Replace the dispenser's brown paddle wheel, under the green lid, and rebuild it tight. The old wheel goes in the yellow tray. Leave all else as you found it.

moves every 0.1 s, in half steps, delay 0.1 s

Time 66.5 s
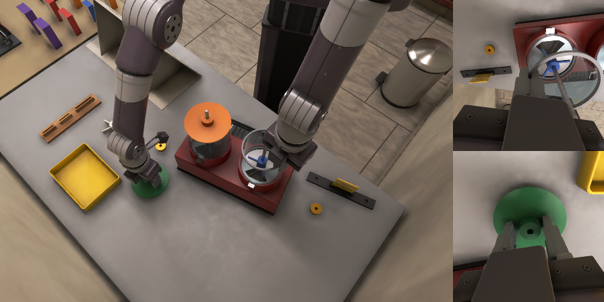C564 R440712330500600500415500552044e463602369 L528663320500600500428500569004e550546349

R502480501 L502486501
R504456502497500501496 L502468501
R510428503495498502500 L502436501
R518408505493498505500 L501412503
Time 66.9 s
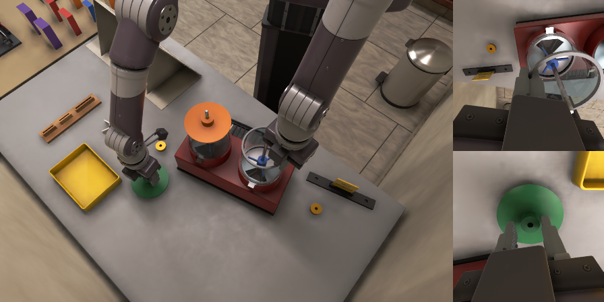C564 R440706330500600499415500552040e462595367 L528659320501600500428501569004e550543350

R529398506486496509500 L504394505
R538396506484492510500 L505390503
R543400509482490509500 L506392501502498501500
R546400506481490511500 L507394495
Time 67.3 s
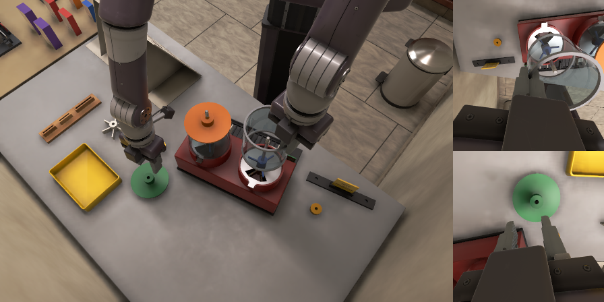C564 R446684331493599487412500548040e465568366 L528636320500600500428500569004e555528356

R546404506481490511500e533398506 L522412480500492500500e514476512
R551408506482490509500 L538436461500484500500
R555410506480488508500 L552474443499480502500
R561412509480486508500 L558512435500478500500
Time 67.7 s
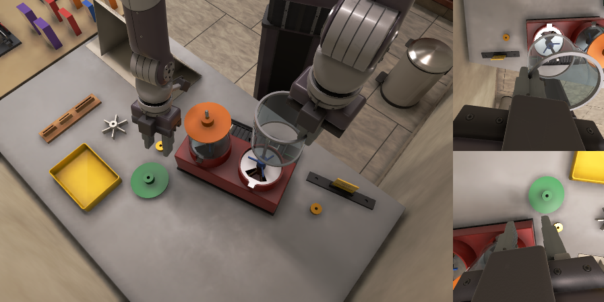C564 R457663332487595471409500541040e472545368 L534619313500600500422500563004e562518360

R571422510480482508500 L553548442500480500500
R581434513478480507500 L546574450500484500500
R588442514479476505500 L540586458498486499500
R594450514478474504500 L536592460497486501500
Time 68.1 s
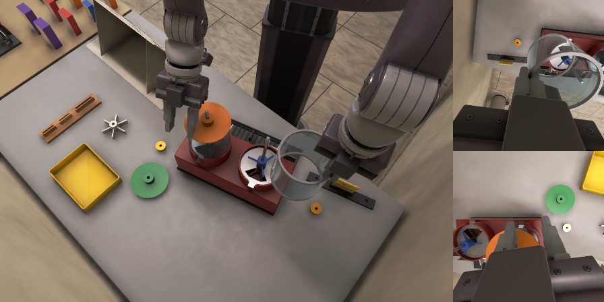C564 R473647335487588455404500528040e484530375 L545632301500600501414499551004e566526350

R597462516479472502500 L536592460497488501500
R597476516479470502500e552498504 L536592460497488501500
R596504515477470502500e547528479 L534596464499488502500
R591532515478472500500e548560468 L530598468500490500500e509552478
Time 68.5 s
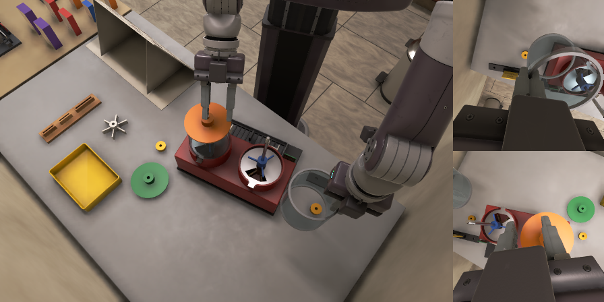C564 R494640338495579439400499507040e496525379 L553652292500600501409500542004e568543339

R585552514483476498500 L521600477498494499500
R576568514486480497500 L512606486500496500500
R561582513492486498500 L509608491
R543582513 L507602495497498501500
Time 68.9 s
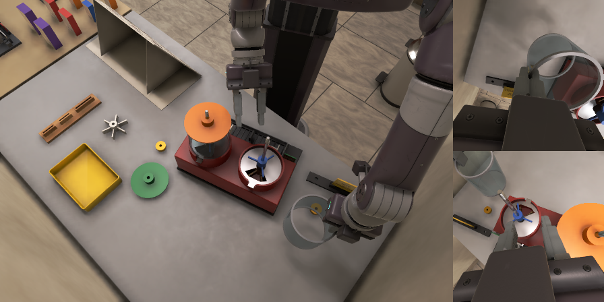C564 R512654340506571430400500491040e508541372 L557675286500600501407500538004e569563331

R528568512498498499500 L503590499497498501500
R517548511 L499574502
R507524508 L498546504e503560508
L497524505e503536508
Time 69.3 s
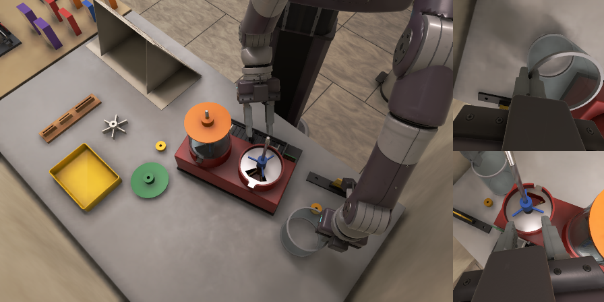C564 R517667342507571430401500490040e517558370 L558694285500600500407500537004e570583330

hold
L498500504
hold
hold
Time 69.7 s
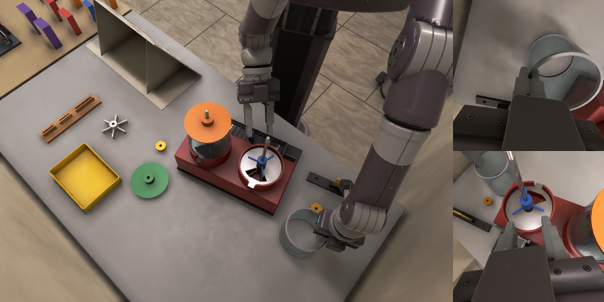C564 R517667342507571430401500490040e517559370 L558696286500600500407500537004e570587331

hold
R499500502
hold
R497500501
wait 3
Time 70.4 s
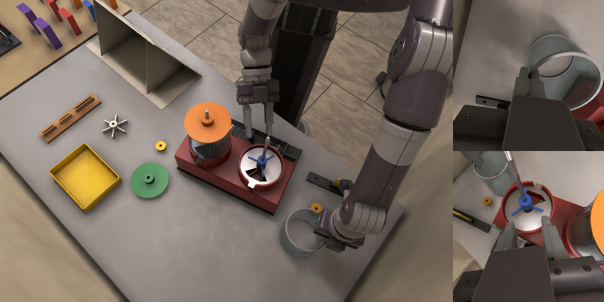C564 R517667342507571430401500490040e516559369 L558696286500600500407500537004e570587331

R503498490 L501500503500500500520
R505498473
R507504456
R509512444
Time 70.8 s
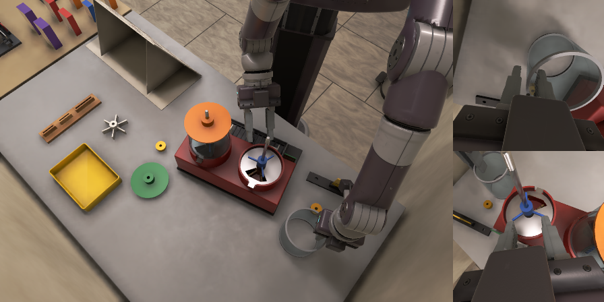C564 R518668337507571430401500490040e516559369 L558696286500600500407500537024e570587331

R509524448
R505530460
R503522472
R502512487
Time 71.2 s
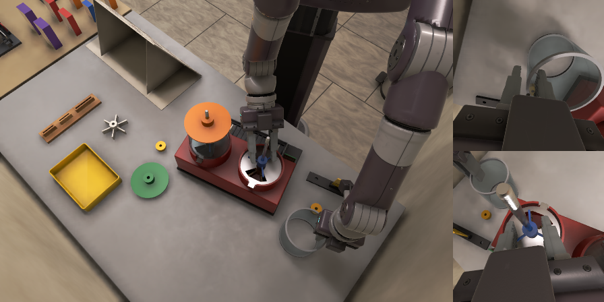C564 R519673326507571430401500490040e516563366 L558696285500600500407500537024e570587331

R499504497
hold
hold
R501498503500500500473
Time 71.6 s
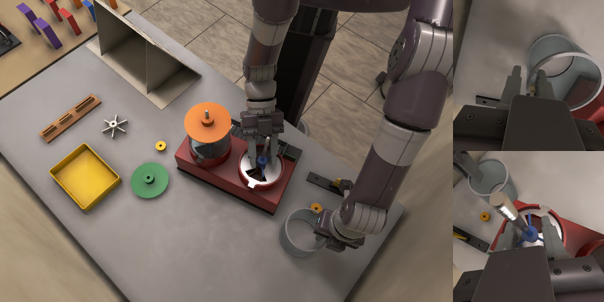C564 R519674325507571430401500490040e515565365 L558696286500600500407500537024e570587331

hold
hold
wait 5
L498498504
hold
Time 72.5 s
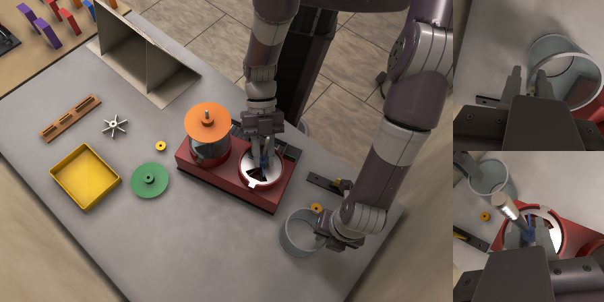C564 R519674325507571430401500490022e516565365 L558696286500600500407500537024e570587331

L498496504
hold
hold
R499484502 L501480503
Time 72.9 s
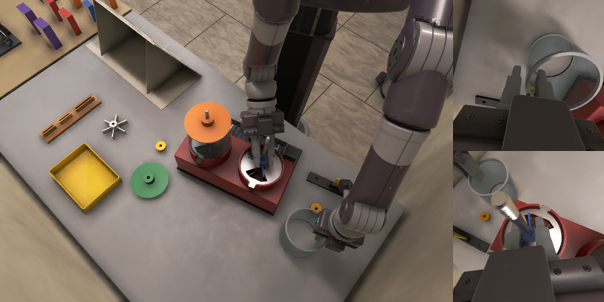C564 R519674325507571430401500490022e516565365 L558696286500600500407500537024e570587331

R499466502 L498460504499500502516
R499438502 L494444512495500502500
R499412502 L487436525487502503500
R500396504 L479444541478504507500
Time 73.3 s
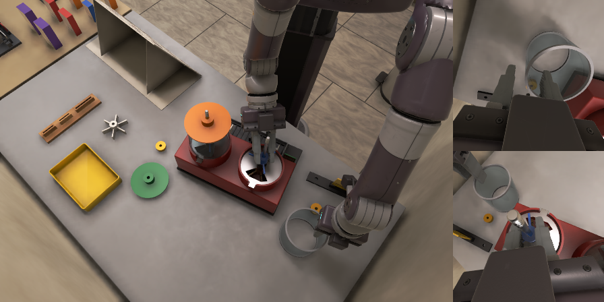C564 R519667325507571430401500490022e515557366 L557689286499600498407500537040e570577331

R500392504 L472462555473506509500
R499406502 L472476555475508510500
R497418501 L475480548478508511500e495476545
R495430502500502500500e491462522 L479484541479506510500e507498573
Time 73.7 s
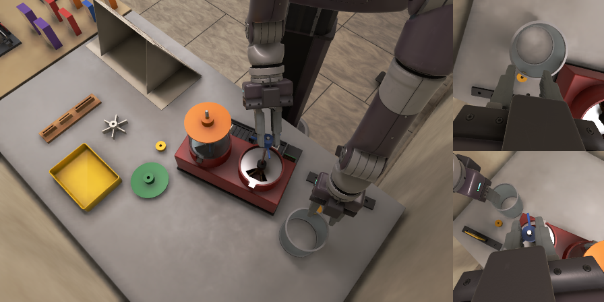C564 R519645325508571430401500489022e514535374 L552679297492598480409501541040e566560337

R487452504500504500500e495470509 L481486537482506509500e516514587
R476470508500508500500e496482500 L483488534486506509500e521522585
R470478507500508500500 L487492534487506507500e522520576
R467480508500508500500 L489492535486504506500e512508556
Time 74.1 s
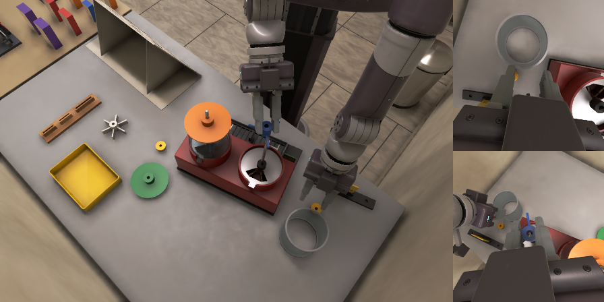C564 R516634326505571429400500493022e511525378 L547676304485593467411502545040e569562355

R442488517500514500500e468490519 L478488547484508510500e498488535
R409498528500524500500e454500519 L464482562476512517500e486476527
R393504533500530500500e471502512 L462482570474514520500e481482519
R388506535499532502500e475502505 L465484568475514518500e477494513
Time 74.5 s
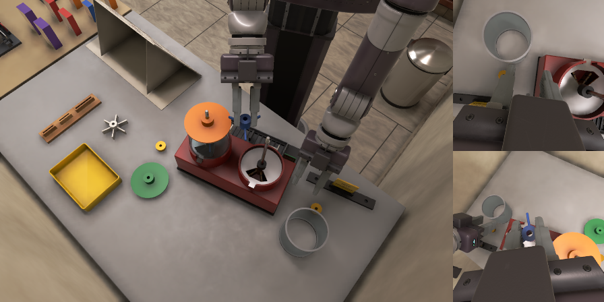C564 R503632329498571429400501504022e504523382 L542673313476586455413502550040e569560364

R387510532499532502500e473506504 L467492569477518518500e476506508
R390516531500532500500 L470498568481524515500e476516503
R394528531500530500500 L472502562490528511500e480514499
R401544530502530501500 L474504559495530504500e486510493
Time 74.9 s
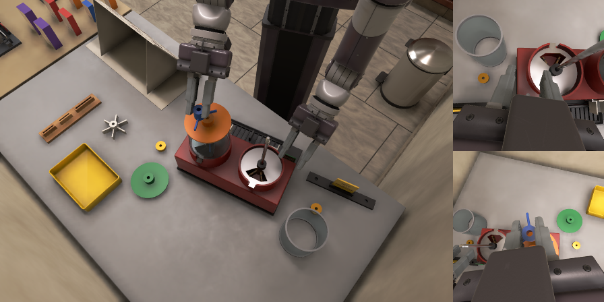C564 R478634336481571432404501528022e491525383 L535670328458573446421500561040e564560367

R411560529502528501500e439560471 L482504547499526502500e490508493
R422572525499524502500e437574465 L490504533500520500500e494504490
R433582522499520502500 L497504519500512500500
R442590522499518502500
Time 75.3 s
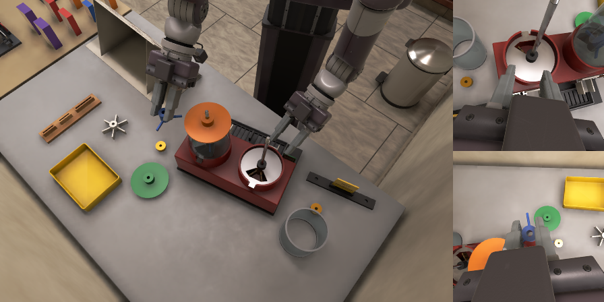C564 R458647342468571437411501546022e477537378 L530671337447571453434500575040e561561366

R443592523500518500500
R446592522500516500500
R446594522502516501500
R446592522502514501500
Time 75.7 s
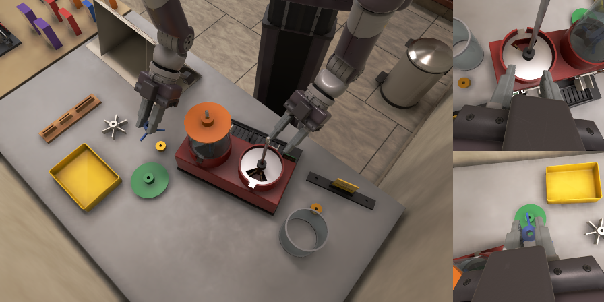C564 R445668346460571441418501557022e466558376 L530671338446571454435500576040e562561365

R446592522500514500500
R447590520500514500500
R452594518500512500500 L502498501
R458594517500512500500
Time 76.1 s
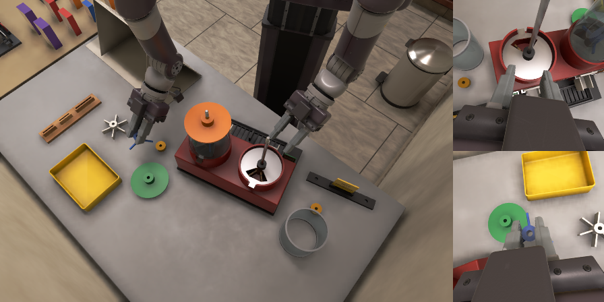C564 R432688350454571446424501565022e457579379 L530671338446571454435500576040e562561365

R470586514
R486574509502504501500
R497552505
R503526504
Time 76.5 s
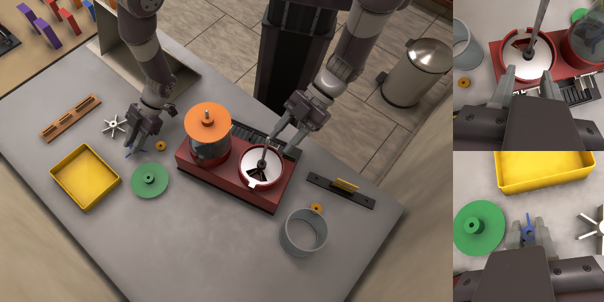C564 R424708352451571449428500570022e455598384 L530671338446571454435500576040e562561365

R504510502
hold
hold
hold
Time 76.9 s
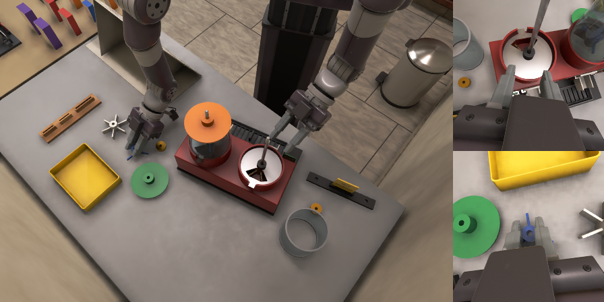C564 R424711352450571449428500570022e456601385 L530671338446571454435500576040e562561365

hold
hold
L502500501
hold
hold
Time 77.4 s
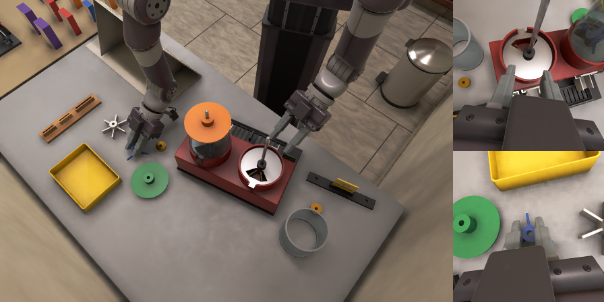C564 R424711352450571449429500570022e456601385 L530672338446571454435500576040e562561365

R504504502500500500519 L491500491e489500490
L481504481e480504485
L467514472e475514487
L457520465
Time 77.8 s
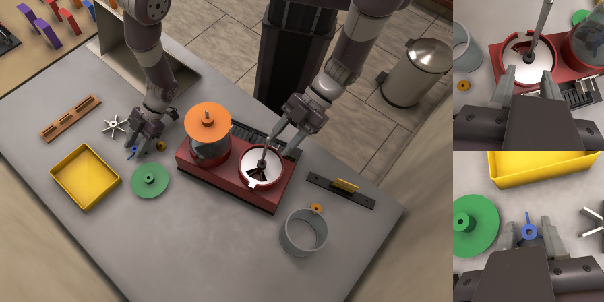C564 R424712352450571450429500570041e456602385 L528672336446571454435500576040e560562363

L461526466
L469530473
L481524484
L492512494
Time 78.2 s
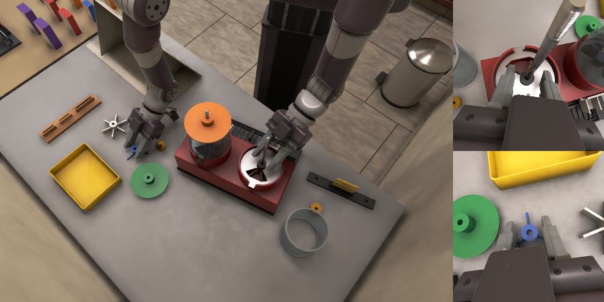C564 R424712352451571449429500570041e456602384 L518679328446571454435500576040e555569361

L498504499
hold
hold
L504498502500500500472
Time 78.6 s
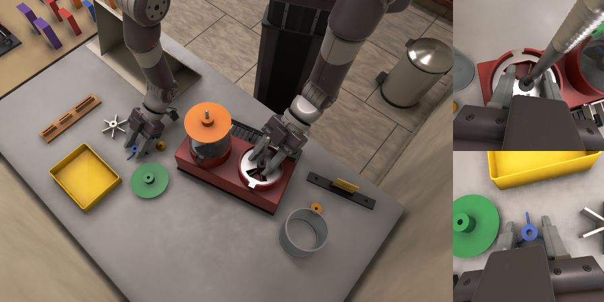C564 R424712352451571449429500570041e456602385 L517681327446571454435500576040e554571361

hold
hold
L502498501
hold
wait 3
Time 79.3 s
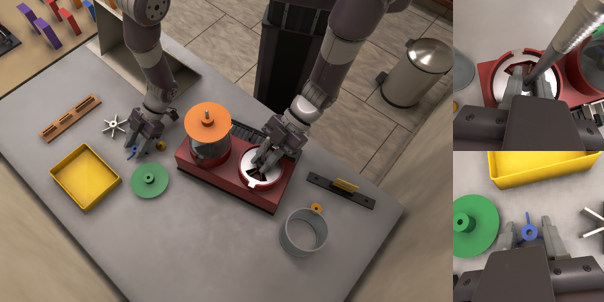C564 R424712352451571449429500570041e456602385 L517680327446571454435500576022e554571361

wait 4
R504496500
hold
hold
R502498501
hold
R504494502 L502496501
R506478505 L502486501
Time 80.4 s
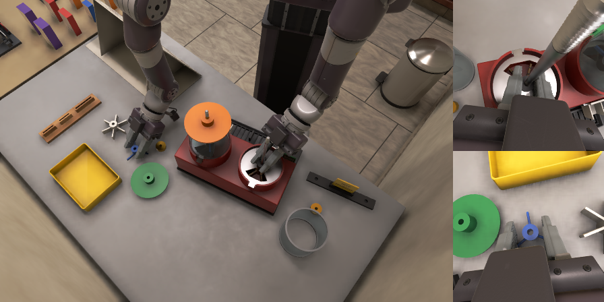C564 R425711352451571449429500570041e456602384 L517680327446571454435500576022e554571361

R513460509 L504472502
R526434511500498500500 L504444502
R537414510500494500500 L504418502
R550404503500490500500 L504402502
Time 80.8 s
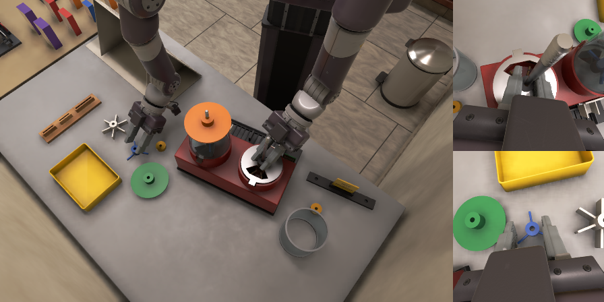C564 R427703354451571449428500570041e456593383 L517674327446571454435500576022e555564361

R558406496500488500500 L504398502
R561404491500488500500 L504394502
R563406492500486500500 L504396502
R563406492499484502500 L507400499500498500500
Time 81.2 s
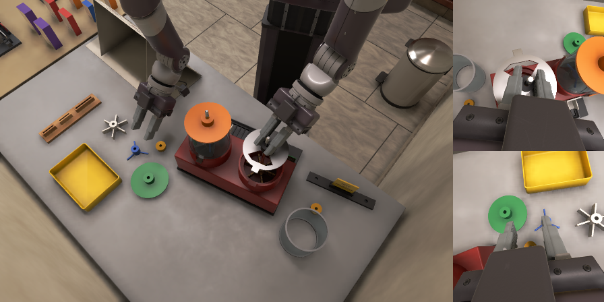C564 R439682353455571446423500564041e461573379 L517652327446571455435500576022e559543367

R561406491497484501500 L514412491500494500500
R562406489498484499500 L534440473499486502500
R563406483500484500500e547408495 L552468455499476502500e519484503
R565412475500482500500 L566492442500470500500
